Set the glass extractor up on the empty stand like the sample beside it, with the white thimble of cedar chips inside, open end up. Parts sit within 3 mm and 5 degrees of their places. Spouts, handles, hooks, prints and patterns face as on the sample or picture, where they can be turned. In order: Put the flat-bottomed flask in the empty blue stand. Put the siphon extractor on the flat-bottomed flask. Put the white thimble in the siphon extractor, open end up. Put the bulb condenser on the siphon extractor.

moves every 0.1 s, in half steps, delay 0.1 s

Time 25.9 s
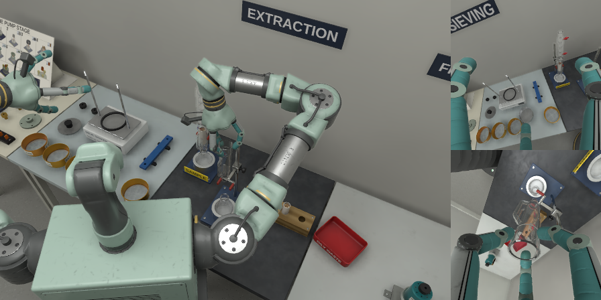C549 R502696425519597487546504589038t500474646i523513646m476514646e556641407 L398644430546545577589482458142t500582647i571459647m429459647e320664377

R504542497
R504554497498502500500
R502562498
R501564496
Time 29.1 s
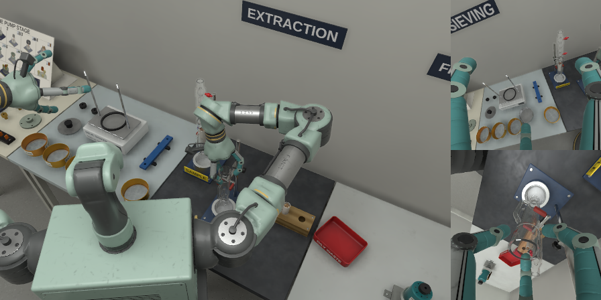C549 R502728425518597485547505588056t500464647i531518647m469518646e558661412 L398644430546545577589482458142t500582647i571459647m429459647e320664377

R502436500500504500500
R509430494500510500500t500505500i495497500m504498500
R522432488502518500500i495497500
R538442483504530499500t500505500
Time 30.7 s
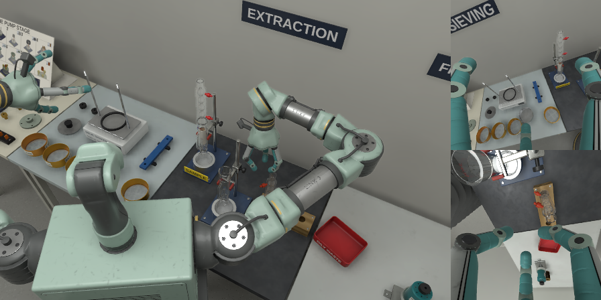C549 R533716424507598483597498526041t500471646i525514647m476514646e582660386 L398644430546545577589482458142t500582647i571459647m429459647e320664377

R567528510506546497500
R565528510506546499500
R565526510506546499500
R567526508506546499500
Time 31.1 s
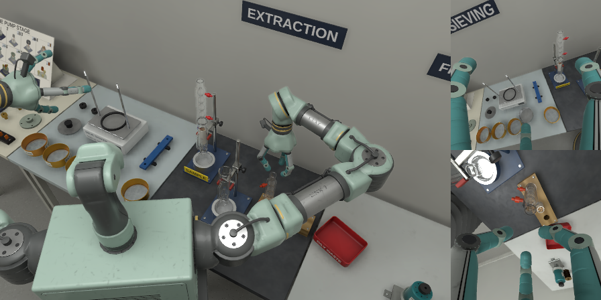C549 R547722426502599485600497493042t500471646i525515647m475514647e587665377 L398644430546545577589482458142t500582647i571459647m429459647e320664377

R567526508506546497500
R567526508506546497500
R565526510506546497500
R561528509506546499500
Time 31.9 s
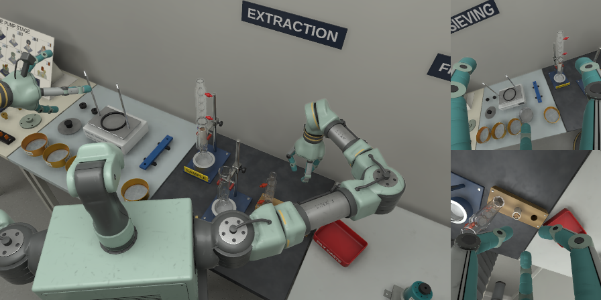C549 R567733430497600491582497443042t500471646i525515647m475514647e592670368 L398644430546545577589482458142t500582647i571459647m429459647e320664377

R482556479506546497500
R471558475506546499500
R467558474506546499500
R467558476504546499500
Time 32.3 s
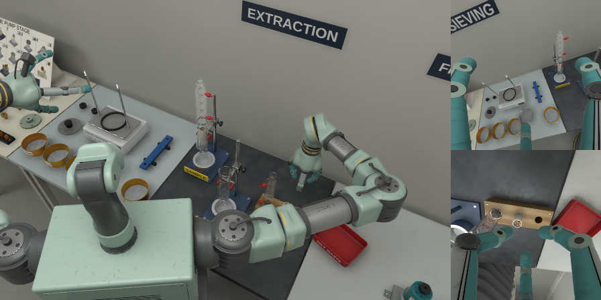C549 R565745427496600495559498420042t500471646i525515647m475514647e593674364 L398644430546545577589482458142t500582647i571459647m429459647e320664377

R469558477504544499500
R474552478504540499500
R478540482504532499500
R483526487504522499500
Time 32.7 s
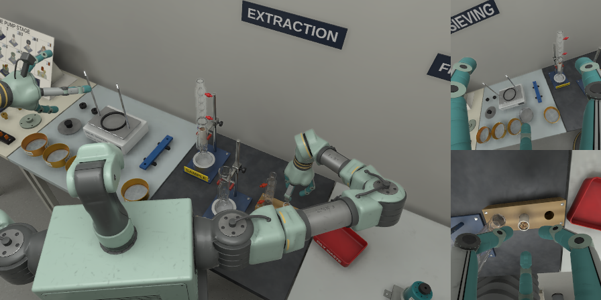C549 R560754423496600498539500408042t500471646i525515647m475514647e593676364 L398644430546545577589482458142t500582647i571459647m429459647e320664377

hold
hold
hold
hold
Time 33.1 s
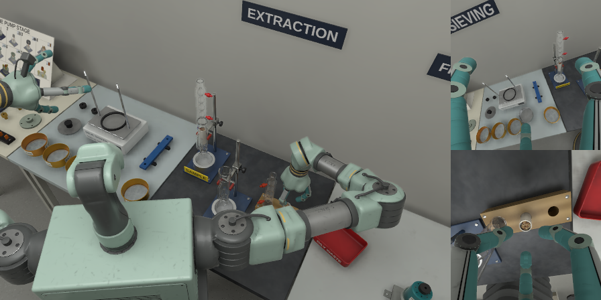C549 R558758422496600500530501405042t500471646i525515647m475514647e593677363 L398644430546545577589482458142t500582647i571459647m429459647e320664377

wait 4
R498510498
R498524498
R498542498
R498548498t500504500i496498500m504498500
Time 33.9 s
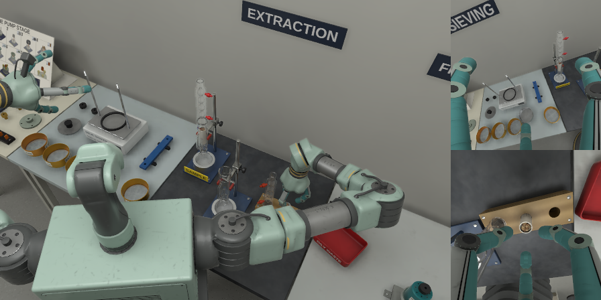C549 R558760422496600500530501405042t500471646i525515647m475514647e593677364 L398644429546545577589482458142t500582647i571459647m429459647e320664377

R498548498
R498540498t500504500i496498500
R498530498t500503499i495497498m504497498
R500520498t500501500i499499500m501499500
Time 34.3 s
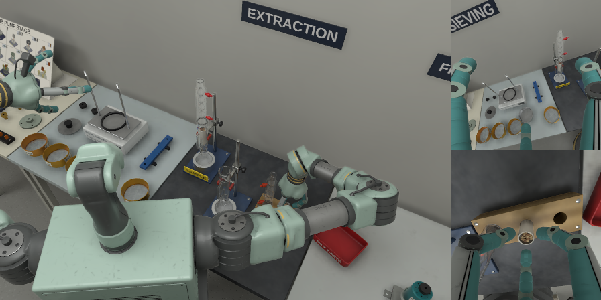C549 R558769422496600500530501405034t500475646i522513647m479513647e592680366 L398644430546545577589482458142t500582647i571459647m429459647e320664377

R498510498t500503499i496497498m504498498
Rt500504499i494496498m506497498
Rt500500501i501501501m499501501
R500496498t500501501i499500501m500500501
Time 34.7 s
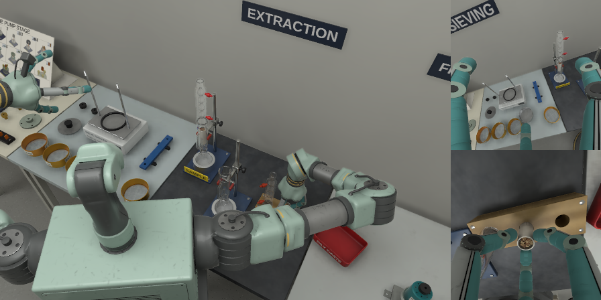C549 R558771422496600500530501405024t500478646i517509645m483510645e591681367 L398644430546545577589482458142t500582647i571459647m429459647e320664377

Rt500502501i498499502m501499502
Rt500504500
Rt500505500i496498500m504498500
Rt500502500m502499500
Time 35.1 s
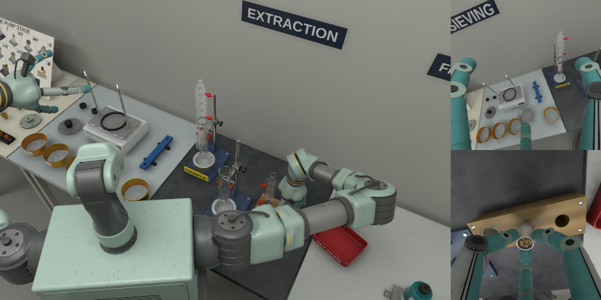C549 R558771422496600500530501405022t500481647i516509647m483510647e591681367 L398644430546545577589482458142t500582647i571459647m429459647e320664377

Rt500503499i495497498m505497498
R498496498t500505497i492495496m508495496
R500486498
R500472498
R500454498m506496497
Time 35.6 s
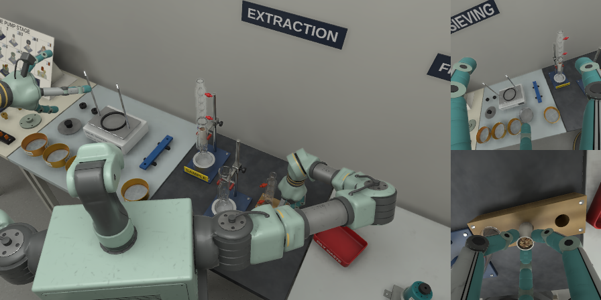C549 R558770422496600500530501405021t500481646i515508647m484509647e592680367 L398644430546545577589482458142t500582647i571459647m429459647e320664377

R498442498
R500430500500504500500
R501420504500510500500
R502406512500518500500
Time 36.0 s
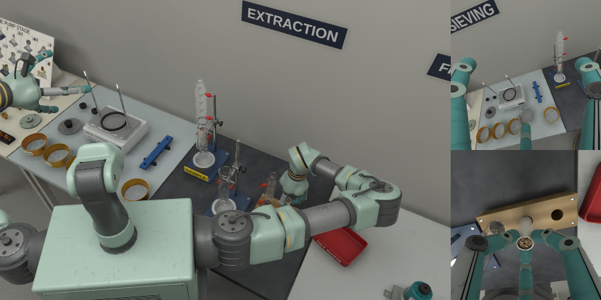C549 R558760423496600500529501404021t500481646i515508647m484509647e593677364 L398644430546545577589482458142t500582647i571459647m429459647e320664377

R504394520500526500500
R505384528498534500500
R506378531498540500500
R504374534500542500500
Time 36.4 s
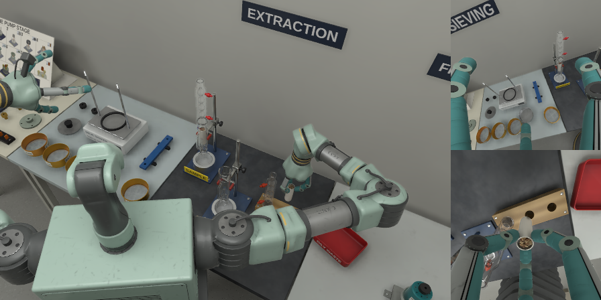C549 R559744426496600501515501401021t500481646i515508647m484509647e593674363 L398644430546545577589482458142t500582647i571459647m429459647e320664377

R502376532500542500500e490468532 Le502502502
R489382526500544500500
R471390520500544500500
R442402507500544498500
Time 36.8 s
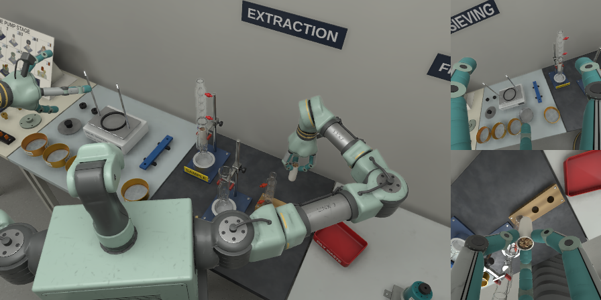C549 R559723432496600502489501401021t500481646i515508647m484509647e592669367 L398644430546545577589482458142t500582647i571459647m429459647e320664377

R420414496500542498500
R402424487498542498500
R393428483498542500500
R389434480500544500500
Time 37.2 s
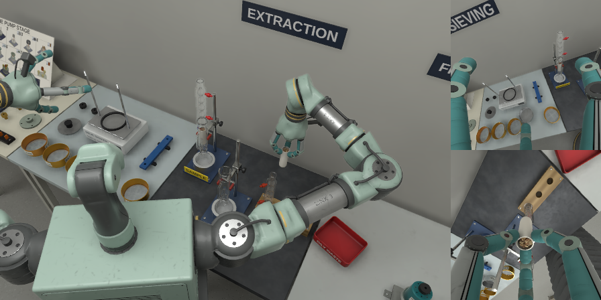C549 R547707433498600502463501407021t500481646i515508647m484509647e588664375 L398644430546545577589482458142t500582647i571459647m429459647e320664377

R387442480500544500500
R386462478500544500500
R384480477498544502500
R384502477500542502500
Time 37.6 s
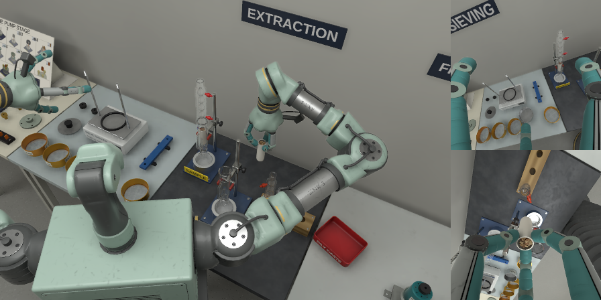C549 R527696429499600503439501420021t500481646i515508647m484509647e581660387 L398644430546545577589482458142t500582647i571459647m429459647e320664377

R388516476500540500500
R407522479500534500500
R428518483498526500500
R459510487498516502500
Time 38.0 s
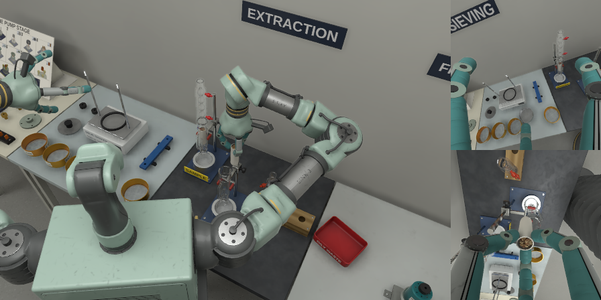C549 R506699425500600503421502439021t500481646i515508647m484509647e568662403 L398644430546545577589482458142t500582647i571459647m429459647e320664377

R482502493
hold
hold
R502498498
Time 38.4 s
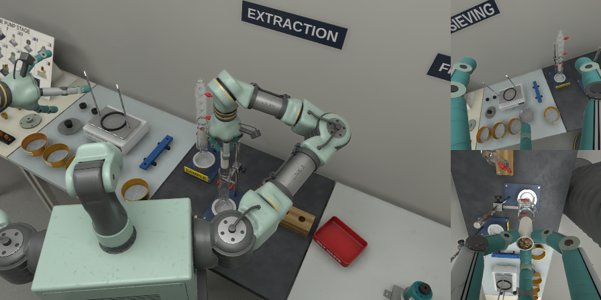C549 R502700424499600502418501443021t500481646i515508647m484509647e566663405 L398644430546545577589482458142t500582647i571459647m429459647e320664377

hold
hold
hold
R502500498
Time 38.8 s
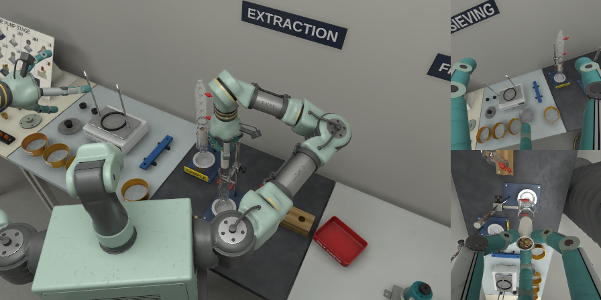C549 R502700424499600502418501443021t500481646i515508647m484509647e566663405 L398644430546545577589482458142t500582647i571459647m429459647e320664377

hold
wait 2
R501504496
R501514496
R501526494
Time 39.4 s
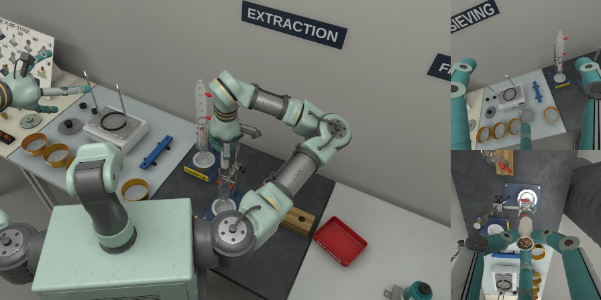C549 R502701424499600502418501443021t500481646i515508647m484509647e567664405 L398644430546545577589482458142t500582647i571459647m429459647e320664377

R501534496502500502500
R501540496
R502544498
R502546498500500500500
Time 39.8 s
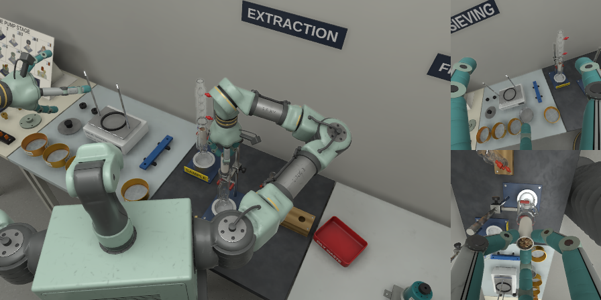C549 R502707424498600503418501443021t500481646i515508647m484509647e568669404 L398644430546545577589482458142t500582647i571459647m429459647e320664377

R502544498
R500542498
R499538496
R500530498
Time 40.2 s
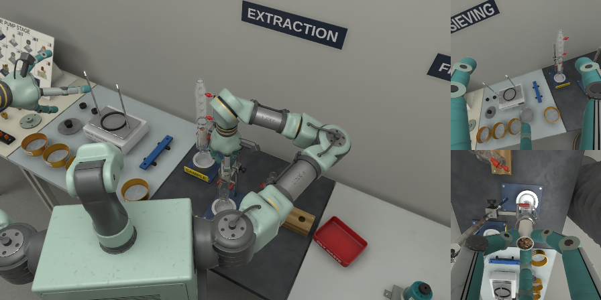C549 R502716424499600503418500443021t500481646i515508647m484509647e569674404 L398644430546545577589482458142t500582647i571459647m429459647e320664377

R502524498
R502516498
R502512498
hold
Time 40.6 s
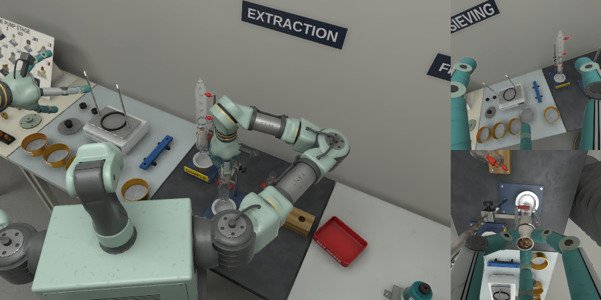C549 R502720424499600503418500443021t500481646i515508647m484509647e569676403 L398644430546545577589482458142t500582647i571459647m429459647e320664377

hold
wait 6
Rt500502499i497498498m503498498
Rt500501500i499500500m501500500
Rt500499500i501501500m499501500
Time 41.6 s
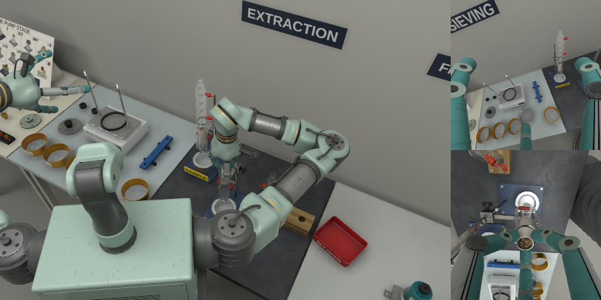C549 R502721424499600503418501443021t500481646i515508647m484509646e569676403 L398644430546545577589482458142t500582647i571459647m429459647e320664377

Rt500497500i502501500m498501500
Rt500496500i503502500m497502500
Rt500496500i503502500m497502500
Rt500499500i504503500m497502500
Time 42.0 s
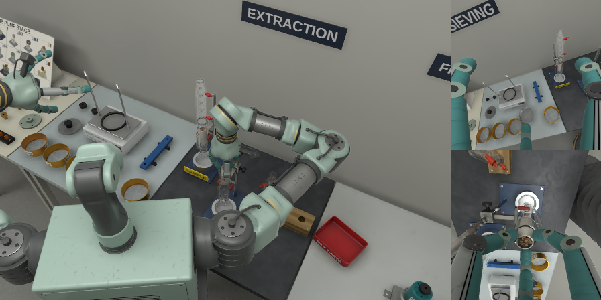C549 R502721424499600503418501443027t500477646i518510647m481511647e569676403 L398644430546545577589482458142t500582647i571459647m429459647e320664377

Ri503502500
R499488496t500494500i507504500m493504500
R501474496
R504456497m495503500
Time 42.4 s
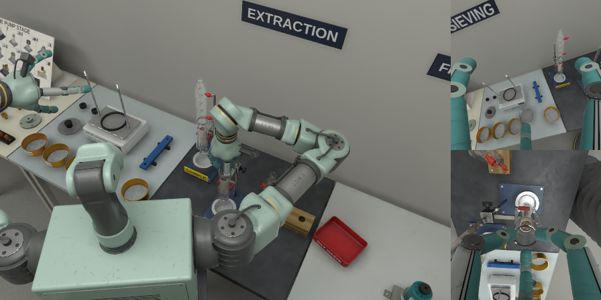C549 R502720424499600503418501443037t500473646i523513647m477513647e569675403 L398644430546545577589482458142t500582647i571459647m429459647e320664377

R508444497500502500500
R520448496502506498500t500493500i507504500m494503500
R538464497506510497500t500492500i507504500m493504500
R564492496507516495500
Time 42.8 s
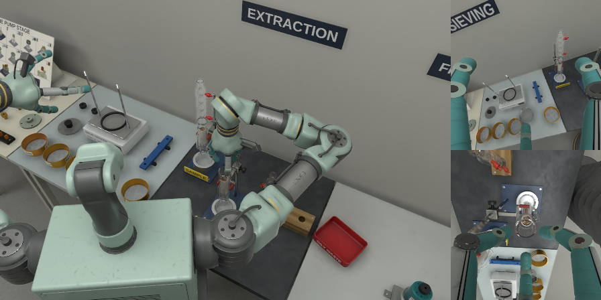C549 R503712424499600503417501444046t500469646i527516647m473516647e569671403 L398644430546545577589482458142t500582647i571459647m429459647e320664377

R587518498511522494500m497502500
R604538499513526492500
R610550502513528492500
R607554509513528492500
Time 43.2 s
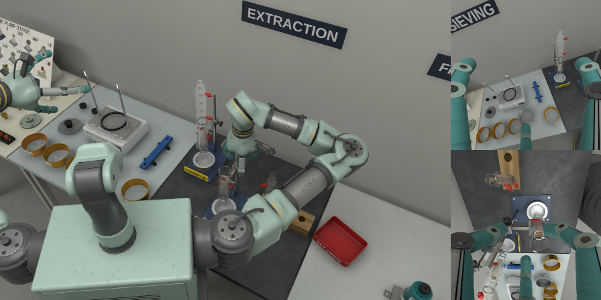C549 R517714424503600509411507455059t500462646i532519647m467519647e579671392 L398644430546545577589482458142t500582647i571459647m429459647e320664377

R601554516513526492500
R587550521513524492500
R569542520511520492500
R545528514507514495500
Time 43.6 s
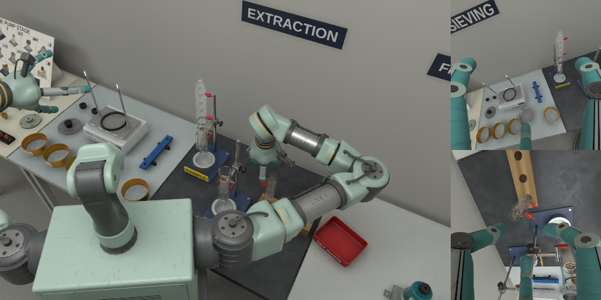C549 R536724427510598516405514471060t500462646i532519647m467519647e587675378 L398644429546545577589482458142t500582647i571459647m429459647e320664377

R521512506
hold
R500498498
hold
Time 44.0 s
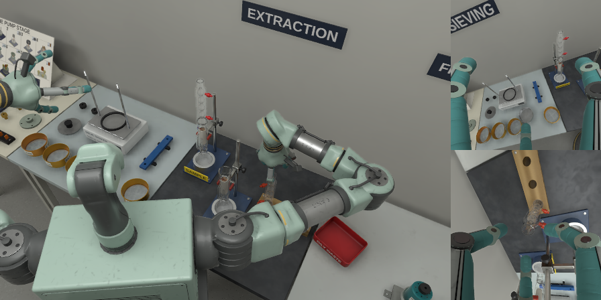C549 R542728429513598518404517477060t500462646i532519647m467519647e589676375 L398644430546545577589482458142t500582647i571459647m429459647e320664377

hold
hold
hold
R498498498
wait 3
R500510498
R500526498
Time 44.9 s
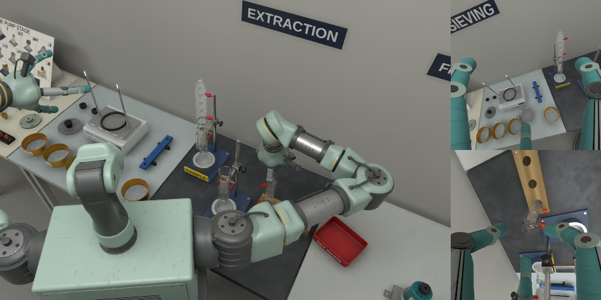C549 R542728429513598518404517477060t500462646i532519647m467519647e589676375 L398644430546545577589482458142t500582647i571459647m429459647e320664377

R502548500
R502558502
R502562502
R500556500t500504500i496498500m504498500
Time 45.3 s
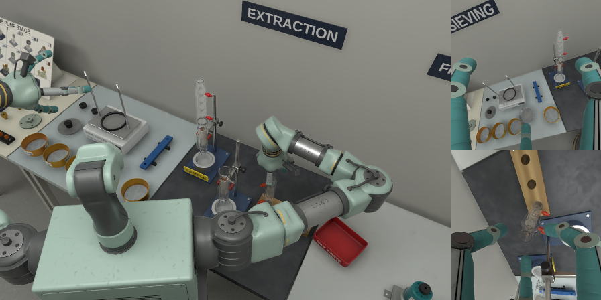C549 R542737430513598518404517477060t500462646i532519647m467519647e589680375 L398644430546545577589482458142t500582647i571459647m429459647e320664377

R500548500t500503500i496497499m504498499
R502538500t500508498i489494497m510494497
R502528500t500501500i497498499m502498499
R500520498t500507499i492495498m508495498
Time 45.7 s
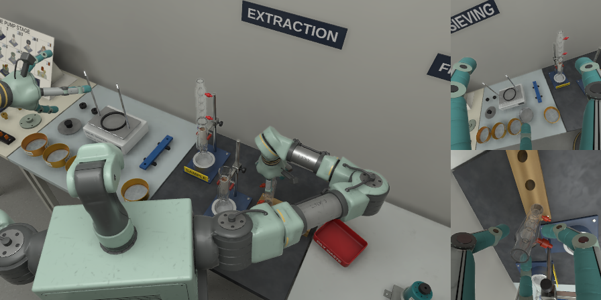C549 R542745430513598518404517477050t500466646i528516646m472517646e588682375 L398644430546545577589482458142t500582647i571459647m429459647e320664377

Rt500499501i504502501m497502501
Rm497502502
R500498498
Rt500504501i497499501m502499501
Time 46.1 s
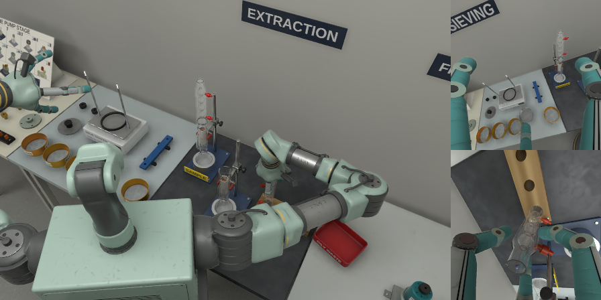C549 R542748430513598518404517477046t500468646i526515646m473515646e588683375 L398644430546545577589482458142t500582647i571459647m429459647e320664377

Ri497498500m504498500
Rt500505500i496498500m505497500
Rt500506500i496497500m505497500
Rt500506499i496498500m505497500
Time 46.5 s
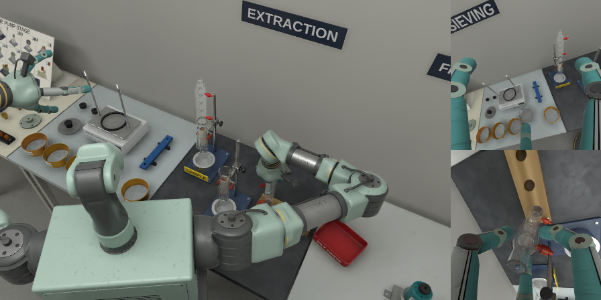C549 R542748430513598518404517477041t500472647i525514646m475514647e588683375 L398644430546545577589482458142t500582647i571459647m429459647e320664377

Rt500506500i496498500m505497500
Rt500501500i496498500m501500500
Rt500501500i499500500m502499499
Rt500507497i493496497m509494496
Rt500513494i486492493m516490492
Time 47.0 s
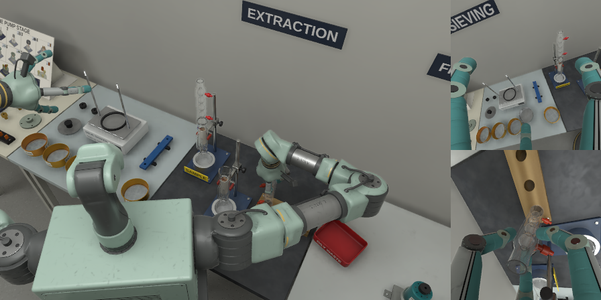C549 R542748430513598518404517477034t500476647i521513647m478513647e588683375 L398644430546545577589482458142t500582647i571459647m429459647e320664377

R500496498t500512495i487492494m515491493
R500484498
R500470498
R500452498e501480504
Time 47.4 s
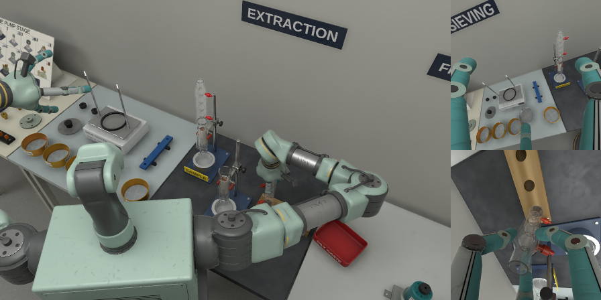C549 R542747430513598518404517477031t500478646i521512646m480512646e588683375 L398644430546545577589482458142t500582647i571459647m429459647e320664377

R500440498e499474506
R498432498500494500500t500511495i486493494m514490493
R496428501500488500500t500513495i484492493m516489492
R494430503500476500500t500514494i483490492m518488491
